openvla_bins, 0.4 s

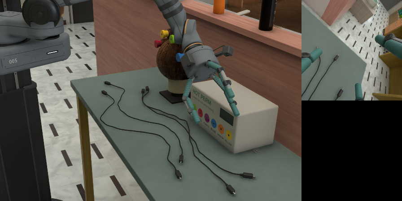R 194 31 1037, 30 82 -49, 19 -55 -81, 128. Base. Camera 659, 0 -91 -42

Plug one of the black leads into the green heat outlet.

129 154 138 128 128 128 165 128 128 128
